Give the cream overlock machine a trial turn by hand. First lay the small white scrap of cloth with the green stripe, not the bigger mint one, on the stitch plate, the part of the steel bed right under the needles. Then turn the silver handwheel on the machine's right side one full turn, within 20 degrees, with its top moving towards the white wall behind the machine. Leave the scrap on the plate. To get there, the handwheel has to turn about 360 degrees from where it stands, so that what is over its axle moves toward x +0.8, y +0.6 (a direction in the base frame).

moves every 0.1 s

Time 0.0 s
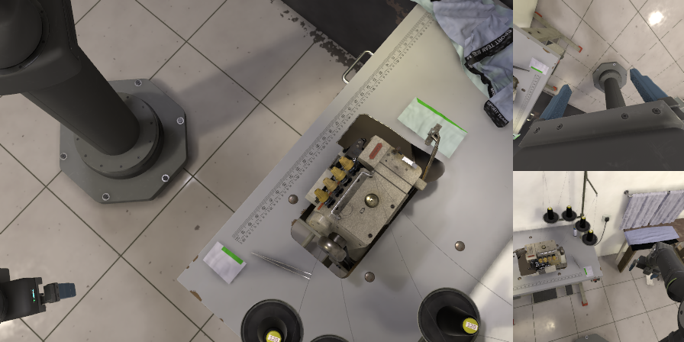C578 R418686239500600500403500478110

R500500500500500500460
R503502501500499500460
R507504503499498500460
R513508506498497499500
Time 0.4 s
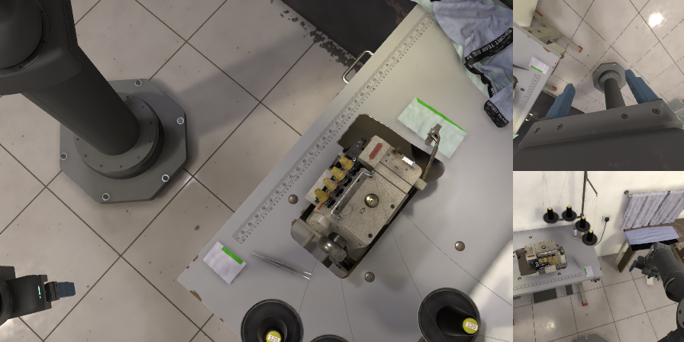C578 R420687240500600499403500476083

R520512509497495498460
R529518512494493497460
R536522514491491496477
R539523515489490495500
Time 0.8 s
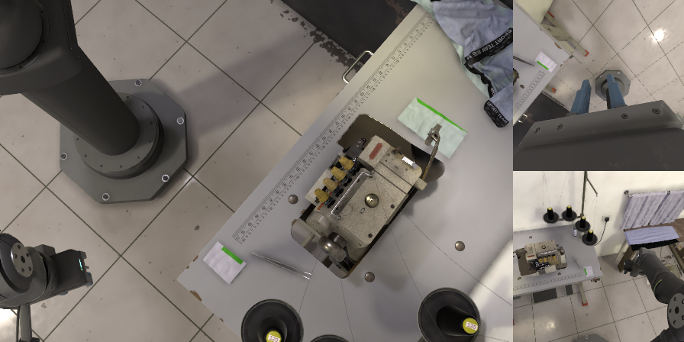C578 R433695245505599489406501465031

R539523515488490493500
R540523515487491492500
R539522515487491492500
R539523515487491493500
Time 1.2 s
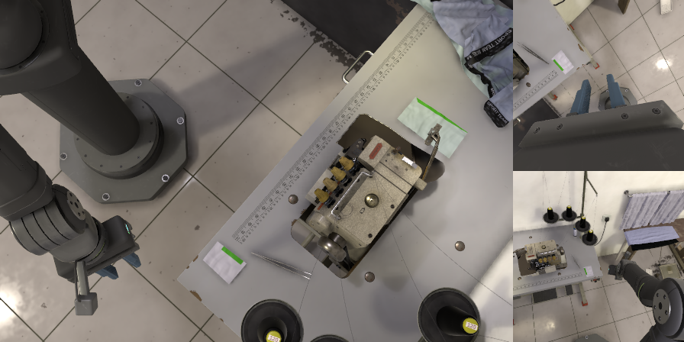C578 R450705252518594472412503452031

R540525514486491492500
R540528513487491492500
R539531512488491493500
R539533511489492493500
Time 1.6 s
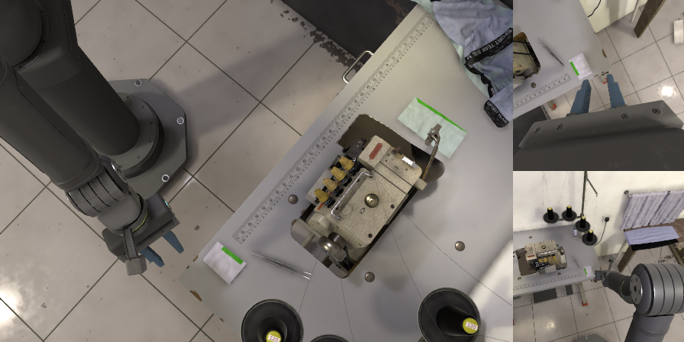C578 R466717257532585459420501440031

R537535510491493494500
R531534508493494495500
R523530504495495497500
R516523501497497498500
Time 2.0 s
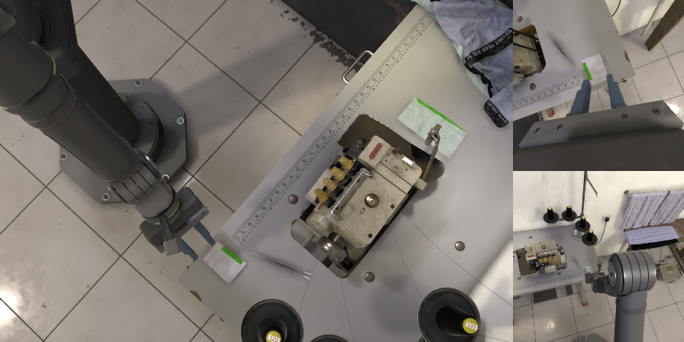C578 R479731260540579454425500434031

R509516501
R504509500500499500500
R502504500
hold
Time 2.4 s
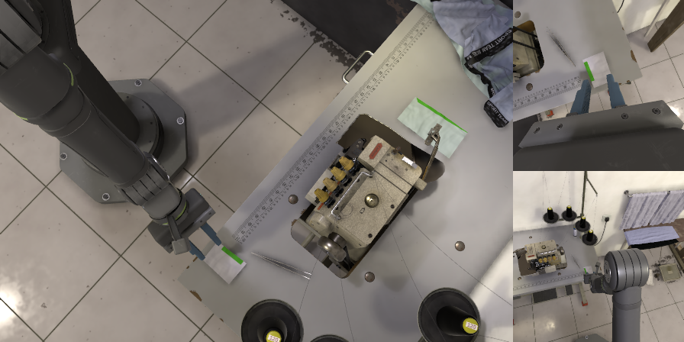C578 R481734260541579454426500433031

hold
R500501500
R502503498
R504507496
R507513493
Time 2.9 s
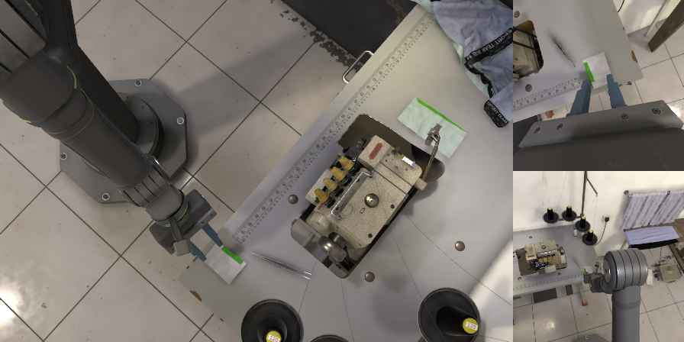C578 R481735259541579454426500433031

R510519490
R510523490
R509523491
R505518495
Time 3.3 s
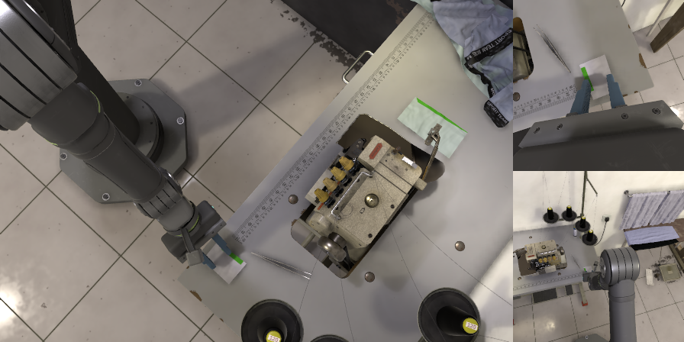C578 R485744255541579454426500433031

R502512498
R500510500
hold
hold
R500507500501500500490
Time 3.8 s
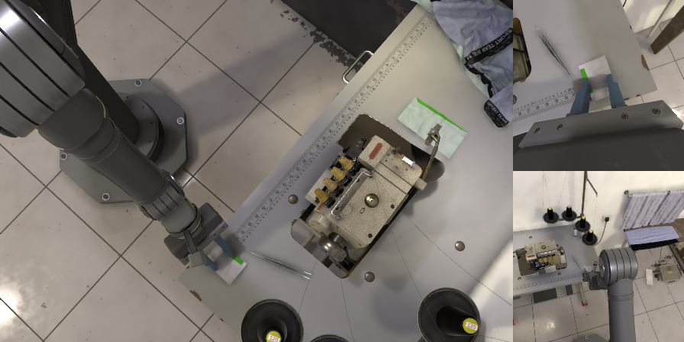C578 R486745254542578453426500433031

R500504500500500500490
R500503500499500499490
hold
R500503500499500499490
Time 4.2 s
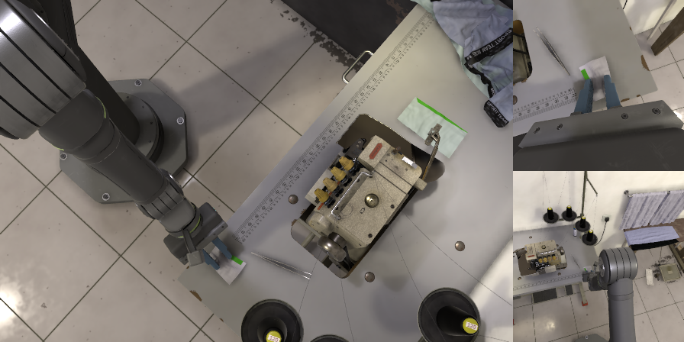C578 R486745254543577452426500433022

R499503501499500499490
R499503501499500499490
R499503501500500500494
hold
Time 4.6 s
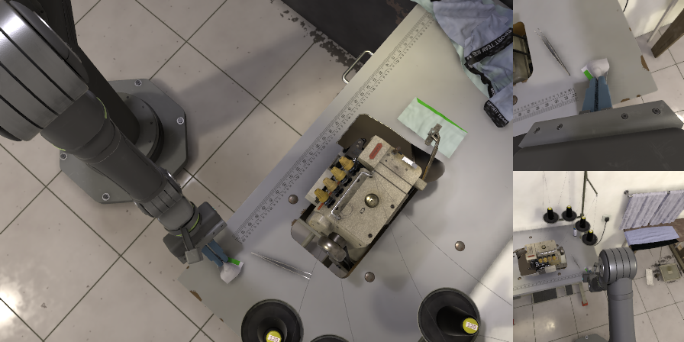C578 R486745254544575451425500433003

R500503501501500501495
hold
hold
R499498501500500500500
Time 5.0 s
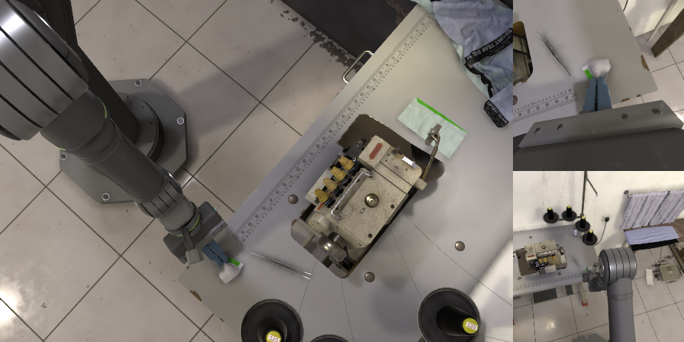C578 R486745254544575451425500433002

R499490502
R501478504499500499500
R503468508497499498500
R509463516496499497500
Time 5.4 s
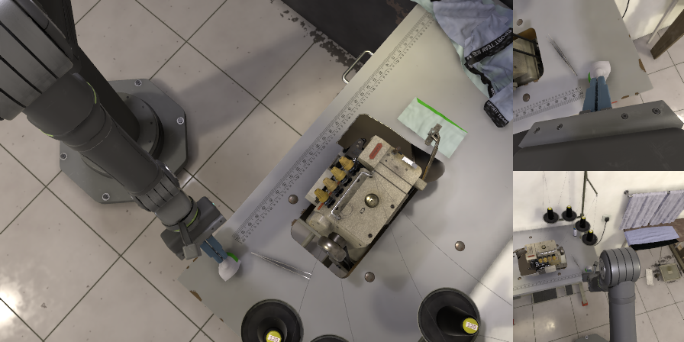C578 R486737256545574450426500433002

R516461524496499497500
R522463532496499498500
R526469536496499499500
R529476539496499499500
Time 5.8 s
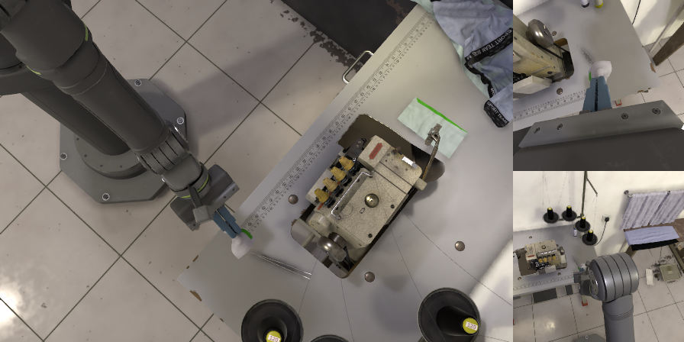C578 R495721269548569446427498432002

R531482539497499499500
R533487541498500499500
R535492542498500500500
R535497542499501500500
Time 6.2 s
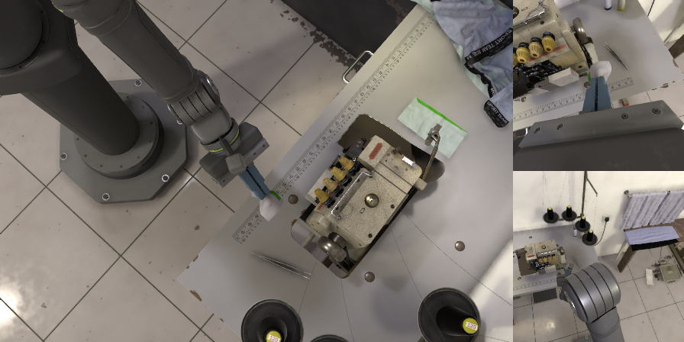C578 R509715286549566443427496432002

R536499542
R536501543
R535501542501501500500
R534501541502501499500
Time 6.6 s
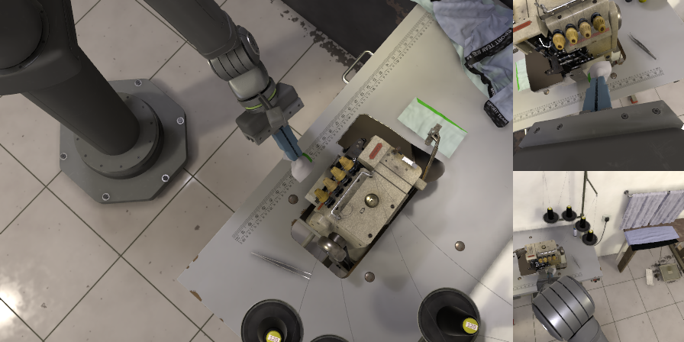C578 R524715304548567443426496433002

R533501539
R530501536502500499500
R525501530502500498500
R517501520
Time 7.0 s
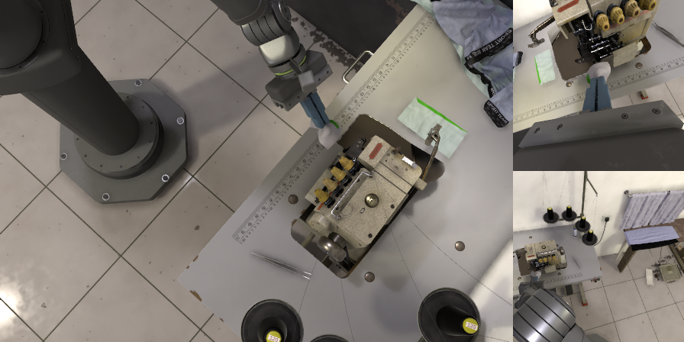C578 R537716319549567444425499434002

R512501514501499499500
R506499506
R502500502500499500500
hold
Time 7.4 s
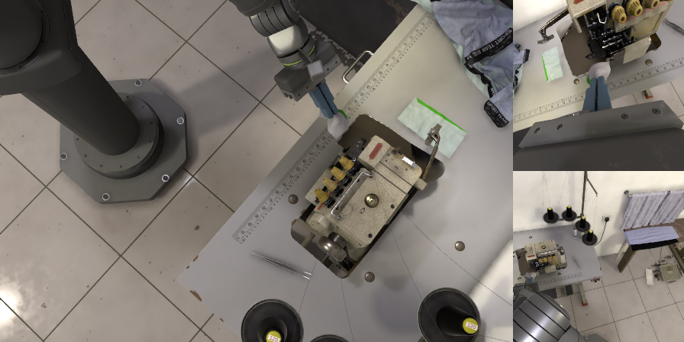C578 R540716323550567445426500433002

hold
hold
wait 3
R505500497
R512502493
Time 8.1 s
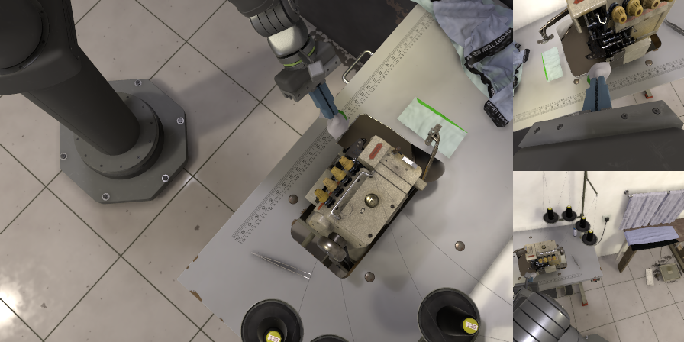C578 R541716323550567445426500433002

R518505488
R520508486
R520509485
R519509485
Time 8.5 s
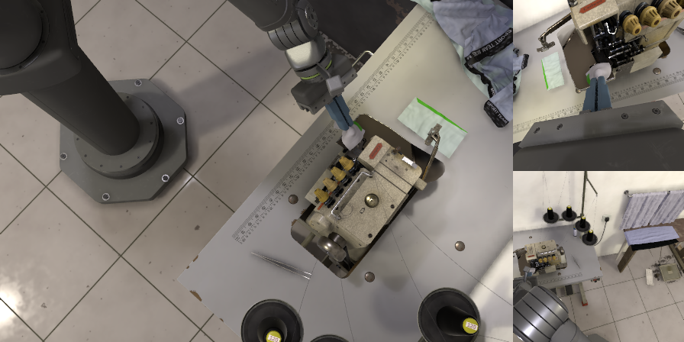C578 R549719317550567445426500433002

R516506485
R513504487
R509503490
R505502494500500500529
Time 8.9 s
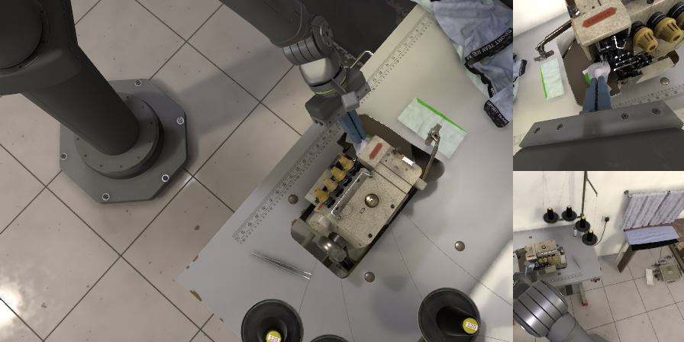C578 R554721312550567445426500433002

R503501497499500499500
hold
R500500500499500499500
hold
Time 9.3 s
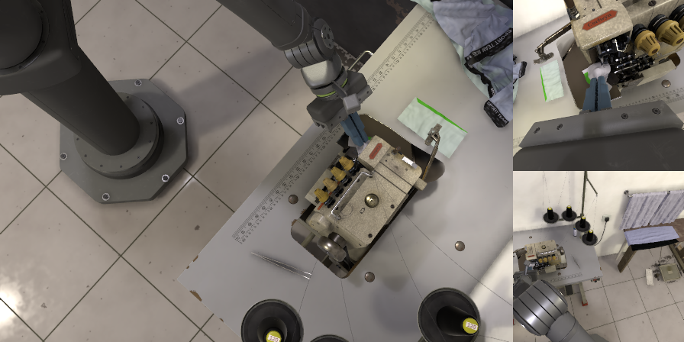C578 R555721311551566444426500433002

hold
hold
hold
hold
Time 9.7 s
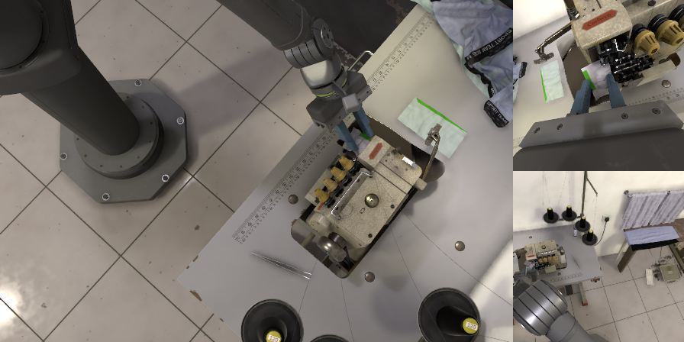C578 R555721311551566444426500433031

R497494502
R493488506500499500500
R485482513500498501500
R476480517498496503540
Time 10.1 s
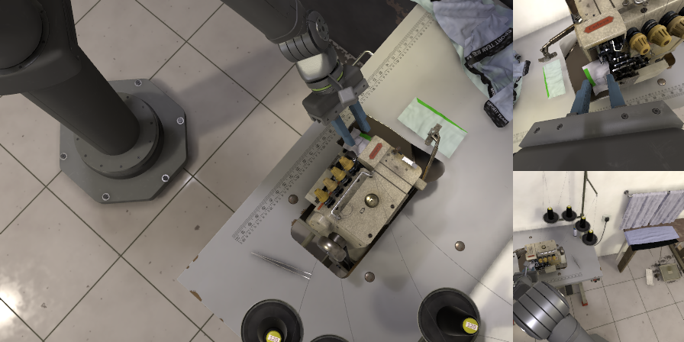C578 R552717313551566445427500432031

R467480512491490506540
R460485502483485510540
R461492489479483512540
R465498480477483512540
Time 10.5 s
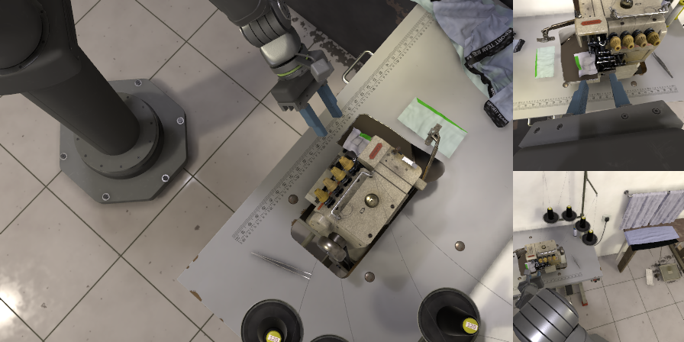C578 R536710315554561442443476422051

R469502474477483512526
R472503472477482512500
R476503470477481511500
R479504470478481509500
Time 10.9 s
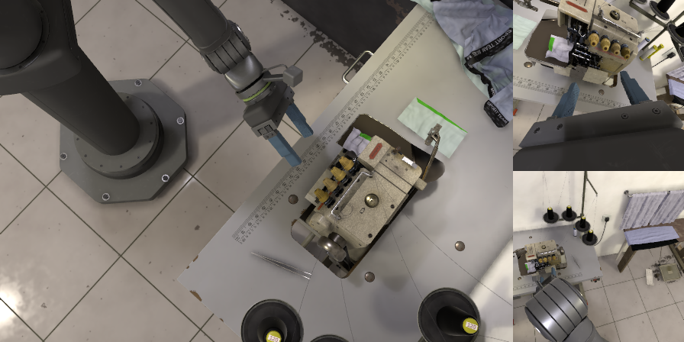C578 R524711303561550438471441424077

R479505466478480508500
R479506465479479507500
R479507462479478506500
R480509459479478503500
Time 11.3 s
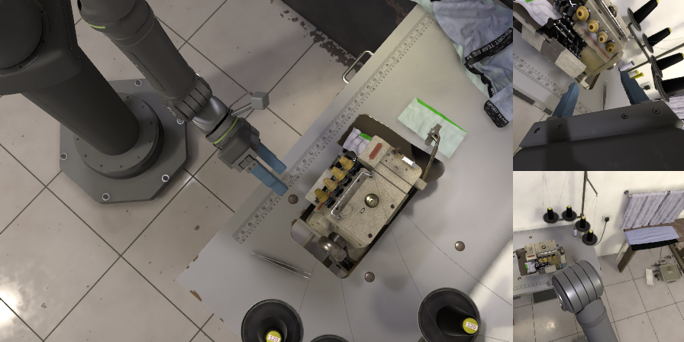C578 R515714288574538445501418443077

R486510456480477499500
R495512454480476495500
R510513460481477492500
R524513467481478490500
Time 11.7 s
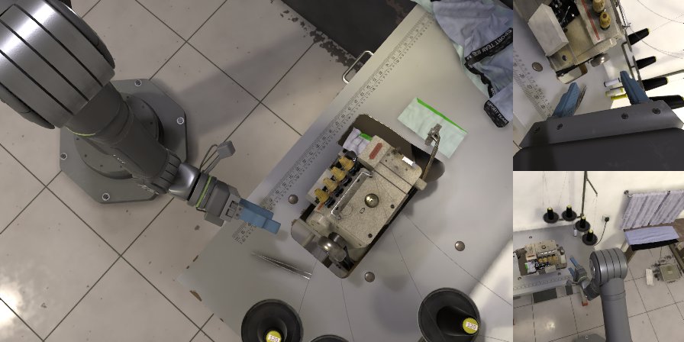C578 R513719269591520464510405472077

R534511476481478489500
R538509481481480488500
R540507487485485490500
R540505491489491492500
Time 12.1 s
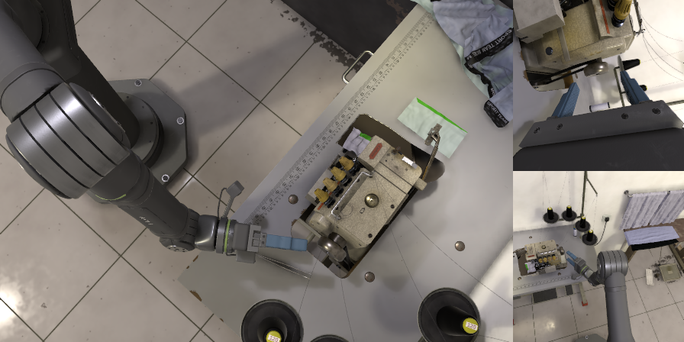C578 R528723260599499489499400499077

R534501496493495494500
R527500498496497496500
R520499500498498497500
R513499500498499498500
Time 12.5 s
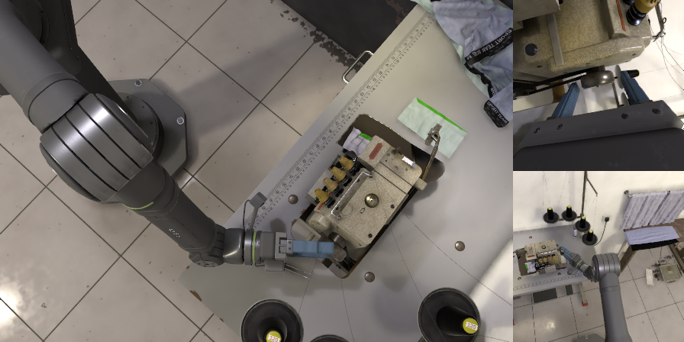C578 R540723259599491495491401506077

R507499500
hold
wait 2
R500500500500500500472
hold
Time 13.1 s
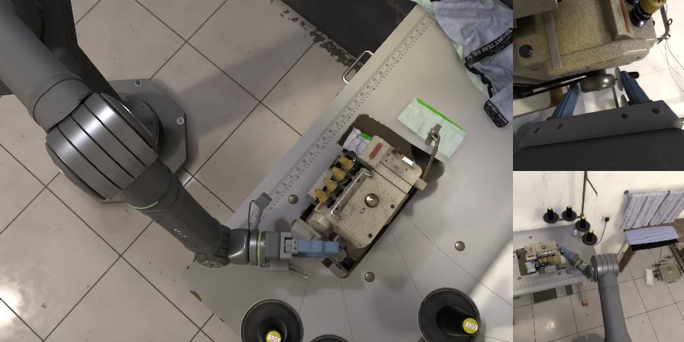C578 R542723259599490495490401508077

hold
hold
hold
hold
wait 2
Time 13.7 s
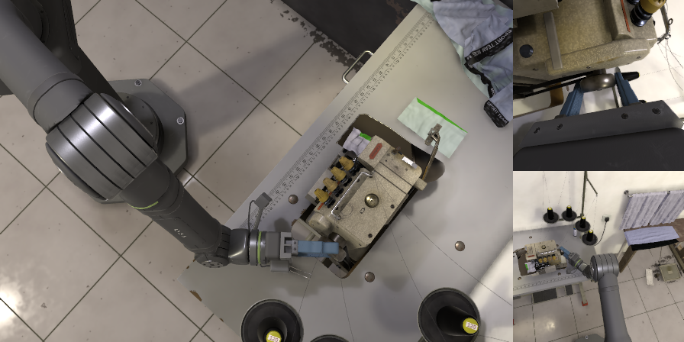C578 R542723259599490495491401508058

R500500500502500502500
R500500500505500506500
R500501500509500511500
R500501500514500517500
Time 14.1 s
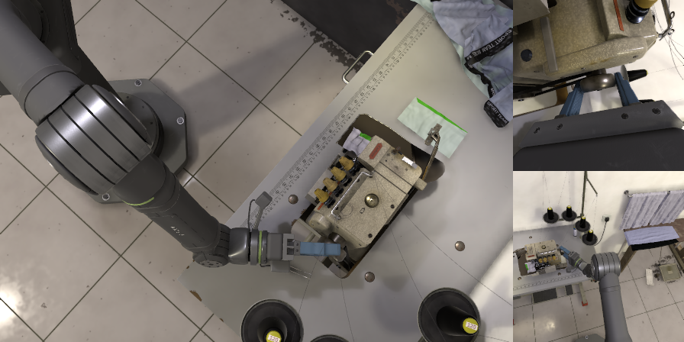C578 R542724259600502495502400498058

R500502501519500523500
R500502501522500528500
R500502502523500529500
R499502502521500527500
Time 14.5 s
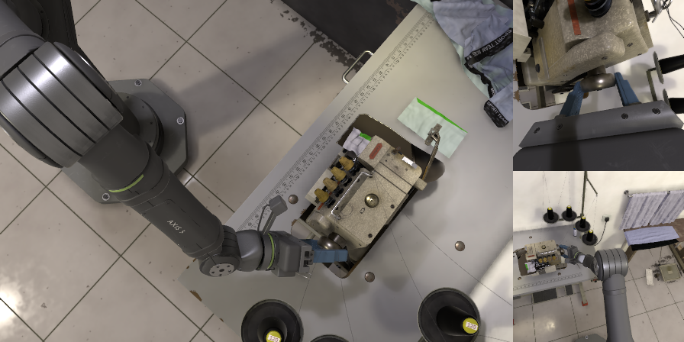C578 R541725259590543503541415466058

R499501502519500524500
R500501502519499523500
R500500502519499523500
R500500502516500520500
